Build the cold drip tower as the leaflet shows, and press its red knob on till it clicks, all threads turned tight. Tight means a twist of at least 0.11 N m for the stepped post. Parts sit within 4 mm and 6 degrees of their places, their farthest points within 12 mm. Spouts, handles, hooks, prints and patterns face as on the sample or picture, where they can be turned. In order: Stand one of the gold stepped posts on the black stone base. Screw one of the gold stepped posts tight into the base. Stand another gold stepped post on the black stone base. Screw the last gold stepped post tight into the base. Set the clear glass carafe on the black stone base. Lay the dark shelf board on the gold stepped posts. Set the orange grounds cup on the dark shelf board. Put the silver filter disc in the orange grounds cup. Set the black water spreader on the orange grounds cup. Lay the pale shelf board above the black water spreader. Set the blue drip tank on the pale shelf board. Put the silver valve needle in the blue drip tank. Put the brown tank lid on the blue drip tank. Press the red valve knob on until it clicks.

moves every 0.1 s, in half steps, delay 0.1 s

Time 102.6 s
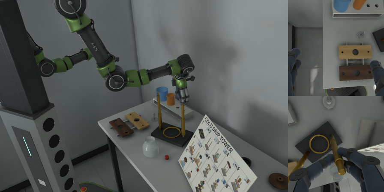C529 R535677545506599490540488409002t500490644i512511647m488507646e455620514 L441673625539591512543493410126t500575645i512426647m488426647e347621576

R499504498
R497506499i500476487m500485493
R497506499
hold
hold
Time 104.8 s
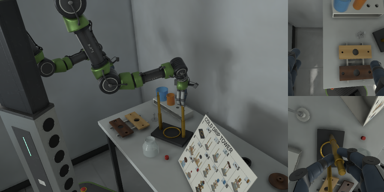C529 R536680545495599488451487414002t500490644i512510646m488507645e447622513 L441673625539591512543493410126t500575645i512426647m488426647e347621576

R500498496501564497500
R498498496500540500500
R498498496500520500500
hold
hold
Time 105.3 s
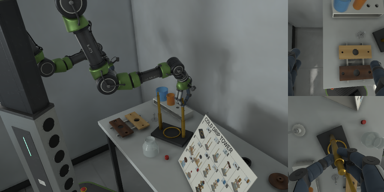C529 R536680545491599492420488441002t500490644i512510646m488507645e444623513 L441673625539591512543493410126t500575645i512426647m488426647e347621576

hold
R496500497t500517492i500481490m500489495
Rt500506498i500493498m500496499
Rt500499500i500501500m500501500
Rt500498500i500502500m500502500
R499500498t500497500i500503500m500503500
R499500498t500497500i500504500m500505500
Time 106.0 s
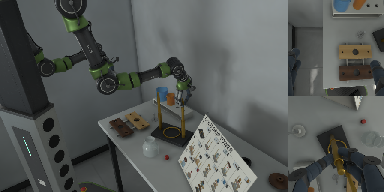C529 R536680545491599492419488442006t500487645i512512647m488508646e444623513 L441673624539591512543493410126t500575645i512426647m488426647e347621576

Rt500490500i500510500m500514501
Rm500515500
Rt500494501i500506500
Rm500504501
R496496500500496500500m500500501
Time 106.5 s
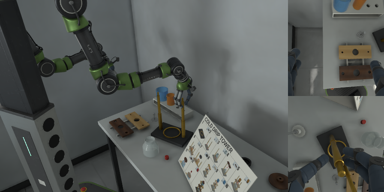C529 R536680544491599492420488442028t500477645i512522647m488523646e444623513 L441673624539591512543493410126t500575645i512426647m488426647e347621576

R496488502501478502500m500498501
R496482502500456504500m500498500
R497482504491422509500
R496490505478394514500
R494496506468376516500
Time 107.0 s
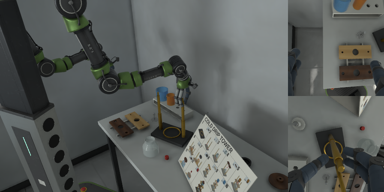C529 R536678545491599487439484422027t500478646i512522647m488522647e446622513 L441673624539591512543493410126t500575645i512426647m488426647e347621576

R492500507463368511500
R489500506464366506500
R489498504470364499500
R486498499480364497500 L495498498
R486498496489364497500
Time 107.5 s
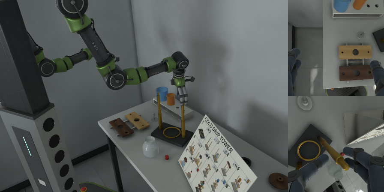C529 R535678545512592462524460412027t500478646i512522647m488522647e453620518 L441673625539591512543493410126t500575645i512426647m488426647e347621576

R487498493496366500500
R491498491498366501500
R492498490500364500500
R494500489500364500500
R494500489500364500500
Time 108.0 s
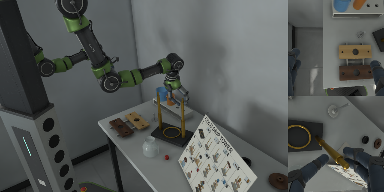C529 R534678544539590482582457461027t500478646i512522647m488522647e447622516 L441673624539591512543493410126t500575645i512426647m488426647e347621576

R497498490500364500500
R499498489498364501500
R500498491498364501500
R502498492498364501500
R502498492498364501500
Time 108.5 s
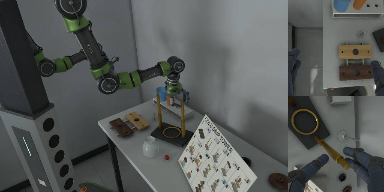C529 R535678543535590524574457552027t500478646i512522647m488522647e445623513 L441673624539591512543493410126t500575645i512426647m488426647e347621576

R505498493500364500500
R506498494500364500500
R507498496500364500500
R506498499499364498500
R507496501499364498500
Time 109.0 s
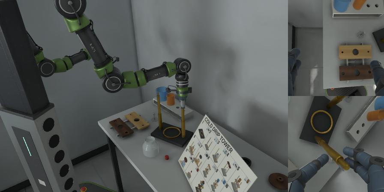C529 R536679543500590543501457590027t500478646i512522647m488522647e451621514 L441673625539591512543493410126t500575645i512426647m488426647e347621576

R505498502499364498500
R506498503499364498500
R506498506499364498500
R504496507499364498500
R502496508499368498500
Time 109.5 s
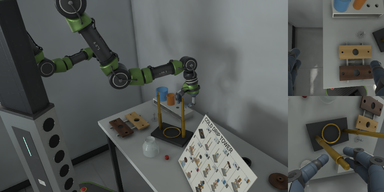C529 R537679543465590525426457552027t500478646i512522647m488522647e459618516 L441673625539591512543493410126t500575645i512426647m488426647e347621576

R499498507499386498500
R500498504499410498500
R498498501499444498500
hold
R497498499502490499500
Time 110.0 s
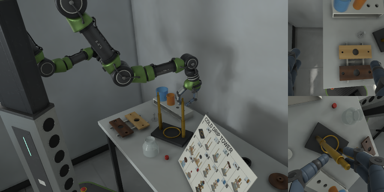C529 R537679544458591497409458495027t500478646i512522647m488522647e462617519 L441673625539591512543493410126t500575645i512426647m488426647e347621576

hold
R497498499
hold
Rt500506500i500494500m500495500
hold
Rt500506500m500495500
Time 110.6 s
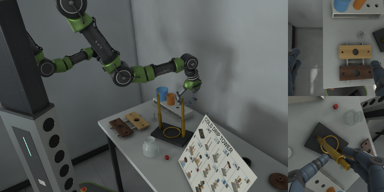C529 R537679544458591497410458493026t500478646i512521647m488521647e462617519 L441673624539591512543493410126t500575645i512426647m488426647e347621576

Rt500506500i500494500m500494500
Rt500506500i500494500m500495500
Rt500506500i500494500m500494500
Rt500501500i500497500m500494500
Rt500504498i500497499m500497499
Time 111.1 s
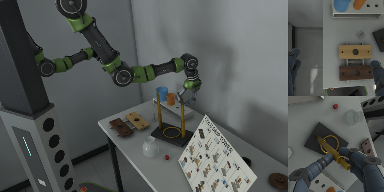C529 R537678544458591497409458493010t500487646i512513648m488514647e462617519 L441673625539591512543493410126t500575645i512426647m488426647e347621576

Rt500509496i500493497m500494497
Rt500514493i500490495m500491495
R497498499500512500500t500512495i500491496m500492496
R496496497500534500500t500512495m500492497
R495496496500568500500
R493496492500602500500m500491497
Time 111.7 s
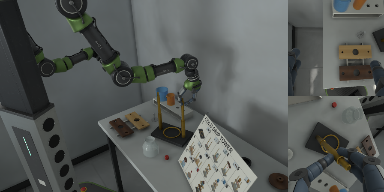C529 R537679544458591501409458502007t500488645i512511646m488512646e462617518 L441673625539591512543493410126t500575645i512426647m488426647e347621576

R491496491500628500500t500513494i500491496m500490496
R490496490500642500500
R488496491500646500500
R485496494500648500500t500513495
R484496495500648500500
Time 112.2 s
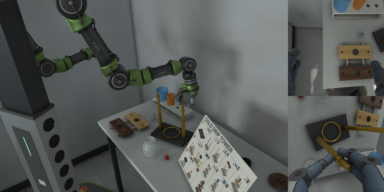C529 R537679543472591531438458566006t500488645i512510646m488512646e457619515 L441673624539591512543493410126t500575645i512426647m488426647e347621576

R485496497501648502500
R484498500501648502500
R485496502501648502500
R485496506501648502500
R486496508501648502500
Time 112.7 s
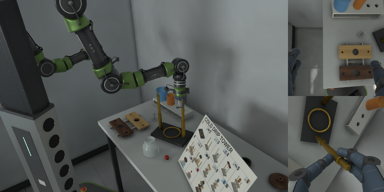C529 R535679543512591541525457587006t500488645i512510646m488511646e449622513 L441673624539591512543493410126t500575645i512426647m488426647e347621576

R487496509501648502500
R490496510501648502500
R491496512502648499500
R493496513502648499500
R495496512502648499500
